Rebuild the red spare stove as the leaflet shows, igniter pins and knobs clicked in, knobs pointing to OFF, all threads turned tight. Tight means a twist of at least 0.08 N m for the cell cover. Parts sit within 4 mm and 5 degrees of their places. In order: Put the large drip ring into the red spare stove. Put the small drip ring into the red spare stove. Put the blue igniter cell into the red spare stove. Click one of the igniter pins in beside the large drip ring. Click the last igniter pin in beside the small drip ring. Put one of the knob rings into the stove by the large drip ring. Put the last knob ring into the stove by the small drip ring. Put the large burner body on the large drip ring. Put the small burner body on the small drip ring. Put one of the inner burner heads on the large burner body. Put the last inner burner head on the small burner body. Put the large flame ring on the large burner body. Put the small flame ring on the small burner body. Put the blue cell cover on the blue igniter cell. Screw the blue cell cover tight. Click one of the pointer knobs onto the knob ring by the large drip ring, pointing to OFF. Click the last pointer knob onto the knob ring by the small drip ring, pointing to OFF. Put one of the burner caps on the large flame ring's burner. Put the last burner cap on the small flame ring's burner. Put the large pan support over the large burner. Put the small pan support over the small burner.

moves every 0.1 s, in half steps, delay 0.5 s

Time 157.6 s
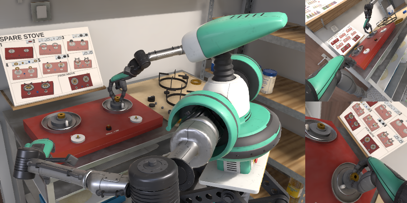C526 R468654571499600497408500540022t516528624i524564625m507566625r490543556l478542551e566599604 L428652444494592538513539409090t515506625i521401626m504401625r488400622l472401604e505601369

hold
R500502500
hold
hold
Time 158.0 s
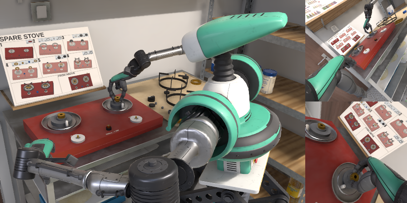C526 R468654571499600497408500540022t516528624i524564625m507566625r490543556l478542551e566599604 L428652444494592538513539409090t515506625i521401626m504401625r488400622l472401604e505601369

hold
R500502500
R500506500t501513497i499494499m499494498
Rt500505499i500498499m500498499
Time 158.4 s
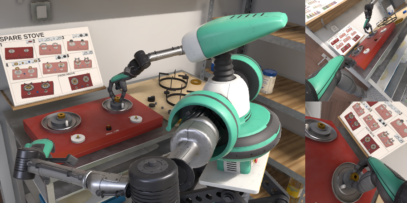C526 R468655571499600497408500540022t516528624i524564625m507566625r490543556l478542551e566599604 L428652444494592538513539409090t515506625i521401626m504401625r488400622l472401604e505601369

Rt500499500i500501500m500501500
Rt500499500
Rt500499500i500502500m500502500
Rt500498500i500502500m500503500
Rt500495500i500507500m500506500r500499501l500499501
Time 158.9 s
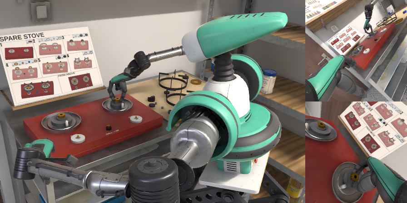C526 R468655571499600497408500540022t516528624i524564626m506566625r490543556l478542551e566600604 L428652444494592538513539409090t515506625i521401626m504401625r488400622l472401604e505601369

Rt500494500i500507500m500507500r500499502l500500503
Rm500504501r500498506l501498505
Rr500499504l500499503
R502496499t500498500i500502500m500501500r500497504l501498504
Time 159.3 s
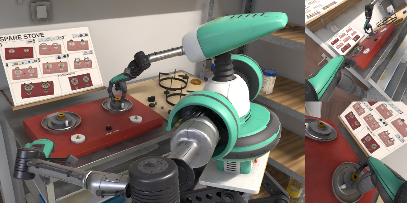C526 R468655571499600497408500540026t515526625i524566625m506568625r490543556l478542551e566600604 L428652444494592538513539409090t515506625i521401626m504401625r488400622l472401604e505601369

R504480501500494500500t500493500i500507500m500506500r500498504
R511462501500486500500t500488500i500512500m500512500l501499503e520484504
R528464501500476500500t500484500i500516500m500516500
R547474501500468500500t500483500i500517500m500517500r500501501
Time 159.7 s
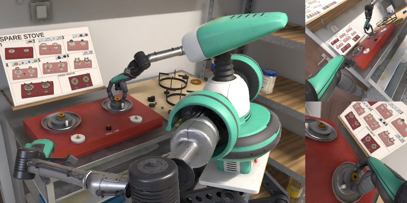C526 R468655571499600497408500540039t515520625i524573626m506574625r490541560l478540555e566600604 L428652444494592538513539409090t515506625i521401626m504401625r488400622l472401604e505601369

R556486504500464500500t500486500i500513500m500513500r500501501l500500501
R559496505502464499500r500501501
R556502504502464499500
R556506504500466500500
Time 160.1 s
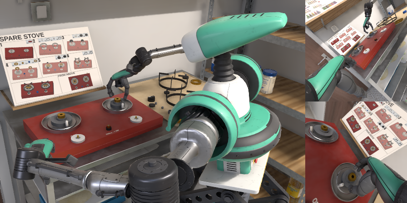C526 R469650571499600497406500534057t515511625i524583626m506583626r490539564l479539559e568598604 L428652444494592538513539409090t515506625i521401626m504401625r488400622l472401604e505601369

R556508504500466500500
R558508503502464499500
R558508503502464499500
R556510504499466498500
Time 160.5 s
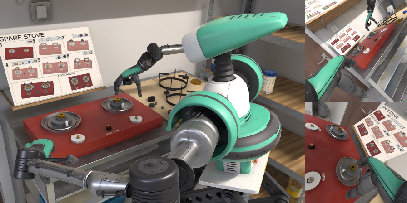C526 R481648572500600497400500507089t515495625i524599626m506598626r490540566l479539560e582600606 L428652444494592539513539409090t515506625i521401626m504401625r488400622l472401604e505602369

R556510502499464498500
R556510504502464499500
R558510503502464499500
R558512503499464498500
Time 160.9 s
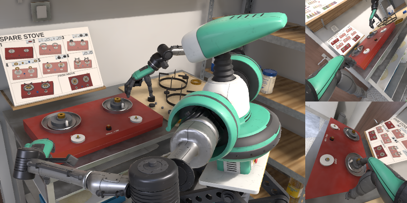C526 R494650573500600498402500481089t515494625i524599626m506599626r490540566l479539560e596604606 L428652444494592539513539409090t515506625i521401626m504401625r488400622l472401604e505602369

R556512504499466498500
R556512504502466499500
R556514504502464499500
R556516502499464498500
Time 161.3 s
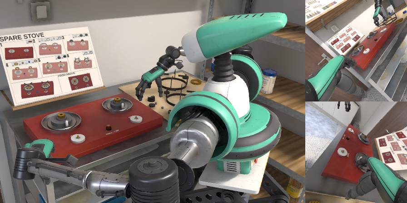C526 R506652573500600499411500455089t515494625i524599626m506599626r490540566l479539560e608607604 L428652444494592539513539409090t515506625i521401626m504401625r488400622l472401604e505602369

R554520503499464498500e525512485
R552524503502464499500e523512486
R550528504502464499500e519512487 Le499502498
R547532503502466499500
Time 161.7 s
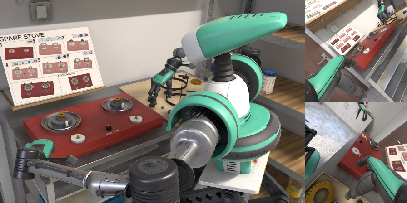C526 R519654574500600499426500433089t515494625i524599626m506599626r490540566l479539560e617609600 L428652444494592539513539409090t515506625i521401626m504401625r488400622l472401604e505602369

R541540503502466499500
R532548502499466498500
R516542503499476498500
R505534502501490497500
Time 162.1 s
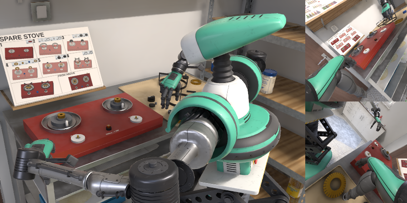C526 R531659575500600500446500416089t515494625i524599626m506599626r490540566l479539560e623611597 L428652444494592538513539409090t515506625i521401626m504401625r488400622l472401604e505602369

R502518499502496499500
hold
hold
hold
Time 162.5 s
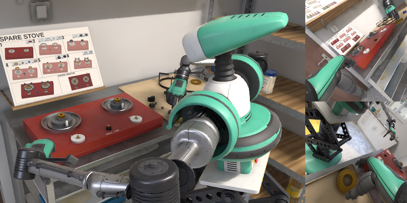C526 R539668575500600499469499405089t515494625i524599626m506599626r490540566l479539560e625612596 L428652444494592538513539409090t515506625i521401626m504401625r488400622l472401604e505602369

R503512501500502500500
R503524503
R503526501
R500522500
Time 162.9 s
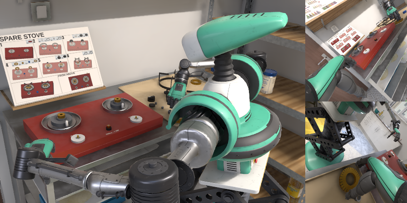C526 R539671575500600500472500404089t515494625i524599626m506599626r490540566l479539560e624612597 L428652444494592538513539409090t515506625i521401626m504401625r488400622l472401604e505602369

R500512500
hold
hold
Rt500504500i500496500m500496500
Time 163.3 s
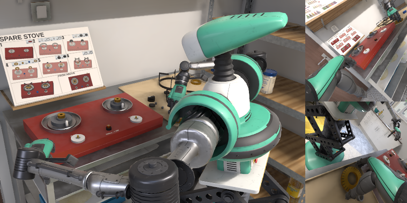C526 R540675575500600500471500404089t515494625i524599626m506599626r490540566l479539560e624612596 L428652444494592538513539409090t515506625i521401626m504401625r488400622l472401604e505602369

hold
Ri500497500m500496500
Rt500498500i500497500m500495500
Rt500498500i500497500
Ri500497500m500495500
Rt500499500i500497500m500495500
Ri500497500m500501500
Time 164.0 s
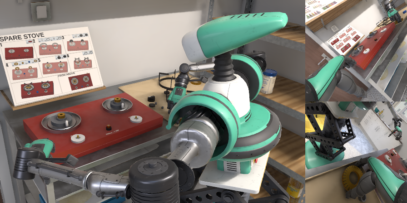C526 R539677575500600500471500404083t515497625i524595626m506596626r490540566l479539560e624611597 L428652444494592538513539409090t515506625i521401626m504401625r488400622l472401604e505602369

Ri500496500m500501500
Rt500501500i500501500m500499500
Rt500506501i500499500m500496500r500500499l500500499
Rt500512501i499496500m500493499r500500497l501500497
Rt500518502i499492500m500491499
Rr500500497l501501497
R500492500t501517501i499491500m500490499r500500497l501500497
R500480500l500500498
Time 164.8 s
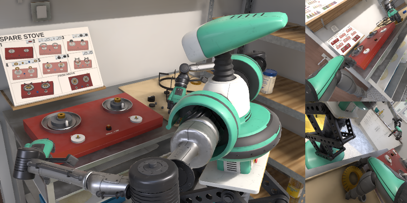C526 R539677575500600500471500404081t515495625i524591626m506592625r490540566l479539560e624611597 L428652444494592538513539409090t515506625i521401626m504401625r488400622l472401604e505602369

R500468500r500500497l500500498
R502462499l500500498
R502470499r500501497l500501498
R500484500
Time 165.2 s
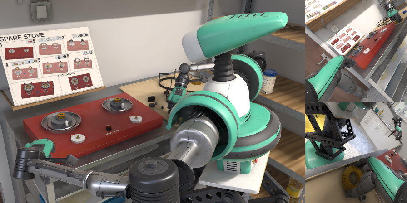C526 R540677575500600500471500404077t515498625i524589626m506590625r490540562l479539556e624611597 L428652444494592538513539409090t515506625i521401626m504401625r488400622l472401604e505602369

hold
Rt500517501r499501499l500501499
hold
R499486498498504501500
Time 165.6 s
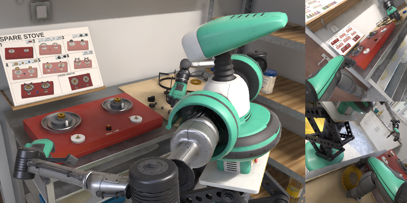C526 R540670576500600500471500404077t515498625i524589625m506590625r491540559l479539553e625611596 L428652444494592538513539409090t515506625i521401626m504401625r488400622l472401604e505602369

R494464496498510501500i500492500r500501499l500501499
R480446492500516500500
R461436484500520500500
R437438475500524500500
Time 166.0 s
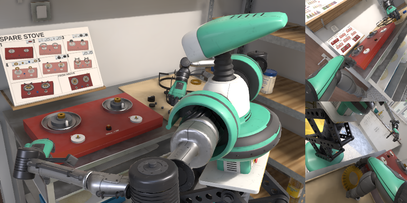C526 R540669576500600500471500404077t515498625i524589625m506590625r490541557l478541552e625611596 L428652444494592538513539409090t515506625i521401626m504401625r488400622l472401604e505602369

R418448469500526500500
R408460466500528500500
R403472463501528502500
R400480460501528502500
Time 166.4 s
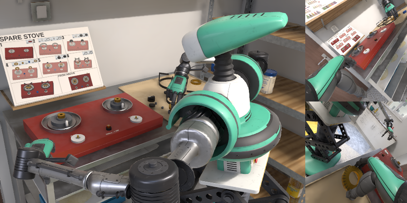C526 R536661574500600500463500407077t515498625i524589625m506590625r490542556l478542551e625611596 L428652444494592538513539409090t515506625i521401626m504401625r488400622l472401604e505602369

R398486461499530503500
R396492461499530503500e405476513
R399494463501528502500e405468505
R399494463501528502500
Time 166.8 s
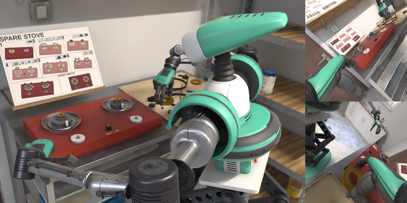C526 R518651568501600500445501417077t515498625i524589625m506590625r490542556l478542551e613607602 L428652444494592538513539409090t515506625i521401626m504401625r488400622l472401604e505602369

R398492461501528504500
R398494461501530502500
R397494463501530502500
R397494463501528502500e403474463
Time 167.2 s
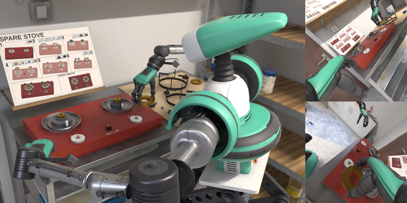C526 R496649559501600500428501430077t515498625i524589625m506590625r490542556l478542551e592602607 L428652444494592538513539409090t515506625i521401626m504401625r488400622l472401604e505602369

R399494463501528504500e407474456
R399492463501530504500e411476448
R399494463501530502500e412480439
R397492463503528501500
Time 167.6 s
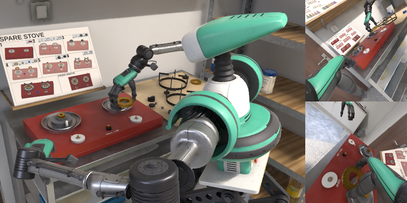C526 R474648551501600501415501448077t515498625i524589625m506590625r490542556l478542551e570596604 L428652444494592538513539409090t515506625i521401626m504401625r488400622l472401604e505602369

R397494465503528501500
R399494465501530502500
R399496465501528502500
R407500468503526503500
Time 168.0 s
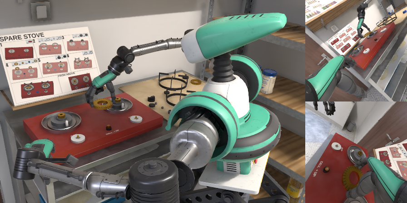C526 R451647542501600501406501467077t515498625i524589625m506590625r490542556l478542551e549591595 L428652444494592538513539409090t515506625i521401626m504401625r488400622l472401604e505602369

R420508475503524503500
R444518485503516501500
R475528494501508502500e480530467
R492524503e494526496
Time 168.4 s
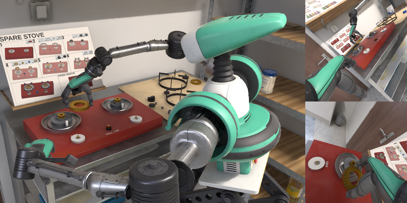C526 R429646534502600501401502488077t515498625i524589625m506590625r490542556l478542551e530590578 L428652444494592538513539409090t515506625i521401626m504401625r488400622l472401604e505602369

R499510504
hold
hold
hold
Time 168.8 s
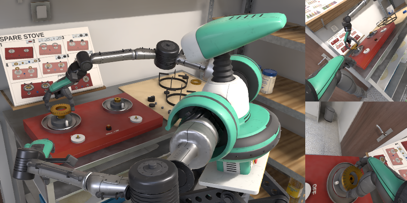C526 R414648529502600501400502502077t515498625i524589625m506590625r490542556l478542551e518596558 L428652444494592538513539409090t515506625i521401626m504401625r488400622l472401604e505602369

R501502502503500501500
R504506505
R503510503
R501512502
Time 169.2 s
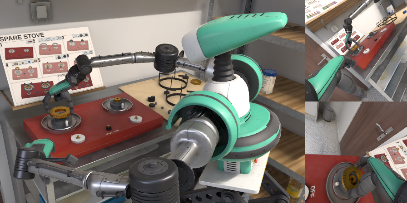C526 R414651529501600501400501503077t515498625i524589625m506590625r490542556l478542551e518599557 L428652444494592538513539409090t515506625i521401626m504401625r488400622l472401604e505602369

R500514500
R500512500
R502510499
R503508501
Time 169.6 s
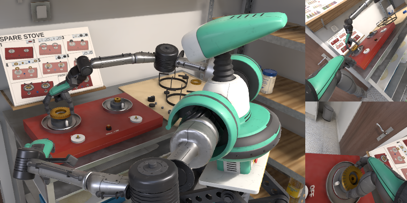C526 R414652529501600503400501503077t515498625i524589625m506590625r490542556l478542551e518599558 L428652444494592538513539409090t515506625i521401626m504401625r488400622l472401604e505602369

hold
R500500500
hold
hold
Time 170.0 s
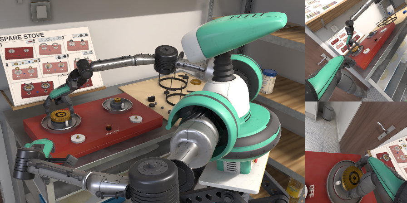C526 R414655529501600503400501503077t515498625i524589625m506590625r490542556l478542551e518601558 L428652444494592538513539409090t515506625i521401626m504401625r488400622l472401604e505602369

hold
hold
R503496501
hold
hold
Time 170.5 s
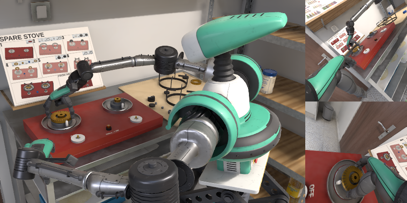C526 R414657529501600503400501503077t515498625i524589625m506590625r490542556l478542551e518601558 L428652444494592538513539409090t515506625i521401626m504401625r488400622l472401604e505602369

hold
R502502499t501516501i498492500r500501500
R502506499t501512501i499494500m500493500
Rt500504501i500498500m500498500r499500500
Rt499500500i501501500m500501500r500499500
Rt500499500i500501500m500501500
Rt500499500i500502500m500502500
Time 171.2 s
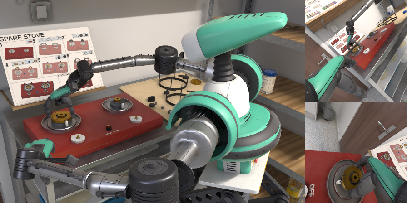C526 R414656530501600503400501503077t515498625i524589625m506590625r490542556l478542551e518601558 L428652444494592538513539409090t515506625i521401626m504401625r488400622l472401604e505602369

Rt500498500i500502500m500502500
Rt500495499i500507500m500507500r500500501l500499501
Ri500507500m500508500r500499502
Ri500507500r500499506l501498505
Rt500500501m500503500r500499504l501499503
R500496500t500505501i499496500m500497500r500499507l501499507
R503476501t500507501m500495500
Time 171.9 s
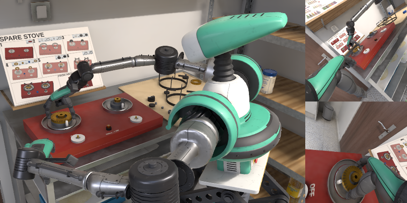C526 R414657530501600503400501503083t515494625i524592625m506593625r490542556l478542551e518602558 L428652444494592538513539409090t515506625i521401626m504401625r488400622l472401604e505602369

R509454508500502500500m500495500
R525446525500504500500t500504500i500497500m500495500
R545448544500506500500t500503500i500497500
R561462562500508500500t500499500i500499500m500499500e550460578
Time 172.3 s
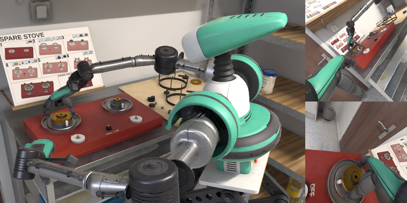C526 R414657530501600503400501503094t515491624i524600625m506600625r490541561l479540555e518602558 L428652444494592538513539409090t515506625i521401626m504401625r488400622l472401604e505602369

R573478572499508498500t500504500i500497500m500497500l500500499e560466583
R577492577499508498500t500501500i500499500m500499500l500499500e568478582
R577500577499508498500t500502500i500498500m500498500
R579504577499510498500i500501500m500501500
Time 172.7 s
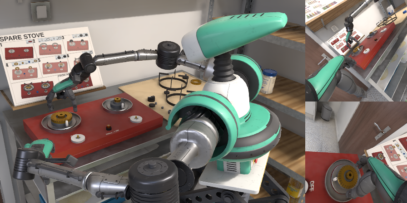C526 R418648533500600503400500505080t515499625i523594625m506594625r490540566l479539560e520598562 L428652444494592539513539409090t515506625i521401626m504401625r488400622l472401604e505602369

R579506577499510498500
R577508577499508498500l500501500e580498555
R578510579499508498500
R578508579499508498500
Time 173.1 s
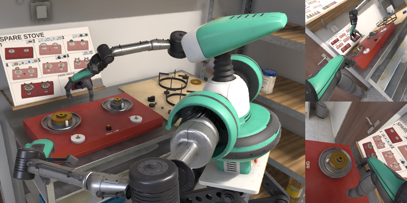C526 R433644549500600503401500511075t515501625i523591625m506591625r490540566l479539560e533591580 L428652444494592539513539409090t515506625i521401626m504401625r488400622l472401604e505602369

R579508577499508498500
R577508577499508498500
R577508577499508498500e587512525
R577508577499508498500
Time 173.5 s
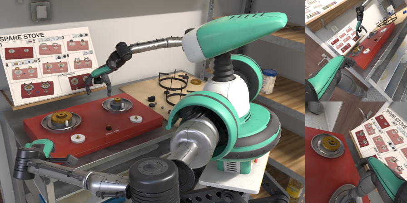C526 R450645566500600502402500518076t515501625i523592625m506592625r490540566l479539560e550590595 L428652444494592539513539409090t515506625i521401626m504401625r488400622l472401604e505602369

R577506577500510500500
R577506577500510500500
R579508577499508498500
R577508577499508498500
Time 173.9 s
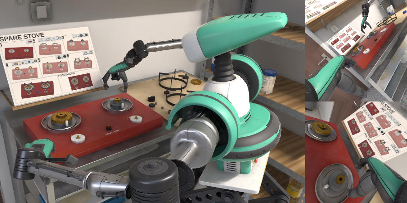C526 R467647582500600502403500524076t515501625i523592625m506592625r490540566l479539560e569594603 L428652444494592539513539409090t515506625i521401626m504401625r488400622l472401604e505602369

R577508577501508497500
R576506575501508497500
R576506575500510500500
R577508577500510500500
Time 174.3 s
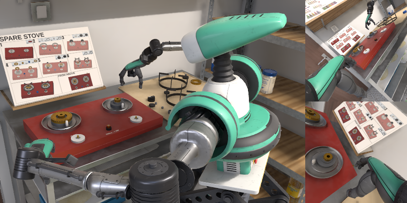C526 R484649599500600501405500531076t515501625i523592625m506592625r490540566l479539560e589599606 L428652444494592539513539409090t515506625i521401626m504401625r488400622l472401604e505602369

R577508577500508500500
R576506575500508500500
R576506575500510500500e542522475
R576506575499510498500e537524477
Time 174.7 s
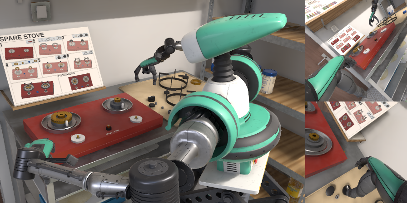C526 R501650616501600501407500537076t515501625i523592625m506592625r490540566l479539560e606606604 L428652444494592539513539409090t515506625i521401626m504401625r488400622l472401604e505602369

R576506575499508498500
R576508575500508500500
R578510575500508500500
R577506577500510500500
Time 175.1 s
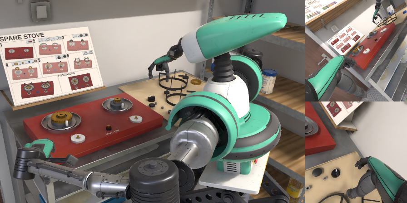C526 R518652633500600501410500543076t515501625i523592625m506592625r490540566l479539560e619611599 L428652444494592539513539409090t515506625i521401626m504401625r488400622l472401604e505602369

R576506575500510500500e508508493
R578506575500508500500e506510494
R576508575502508499500e498506501
R576510575502510499500
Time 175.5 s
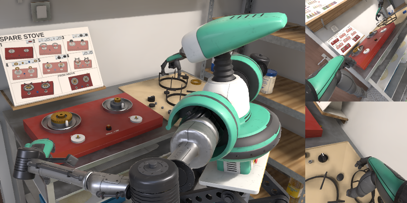C526 R534654649500600500413500549076t515501625i523592625m506592625r490540566l479539560e626615595 L428652444494592538513539409090t515506625i521401626m504401625r488400622l472401604e505602369

R574514574500510500500
R573524570500508500500
R567534568502508499500
R552544554502508499500
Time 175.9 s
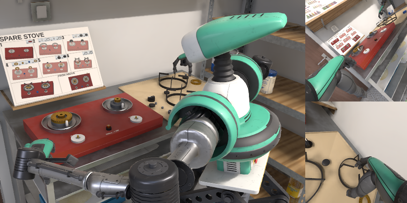C526 R551655666500600500416500554076t515501625i523592625m506592625r490540566l479539560e628616593 L428652444494592538513539409090t515506625i521401626m504401625r488400622l472401604e505602369

R536550536502506499500
R519546519502504499500
R509534508
R503518501
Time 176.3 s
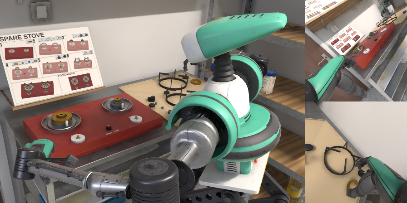C526 R567660682500600499420500559076t515501625i523592625m506592625r490540566l479539560e626615595 L428652444494592538513539409090t515506625i521401626m504401625r488400622l472401604e505602369

hold
hold
hold
hold
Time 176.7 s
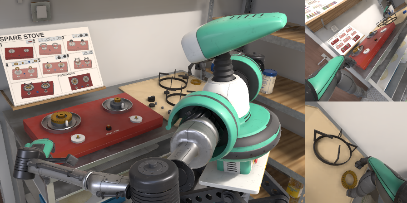C526 R574670689500600500422500562076t515501625i523592625m506592625r490540566l479539560e622614598 L428652444494592538513539409090t515506625i521401626m504401625r488400622l472401604e505602369

hold
R497500499
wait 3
R502514499498502501500
R502526499
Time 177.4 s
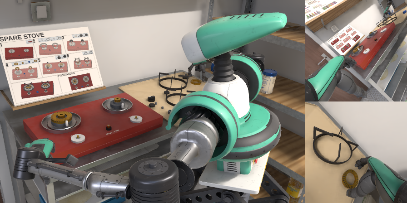C526 R574671689500600500422500563076t515501625i523592625m506592625r490540566l479539560e622614598 L428652444494592538513539409090t515506625i521401626m504401625r488400622l472401604e505602369

R501528502
R501524502
hold
R502504499
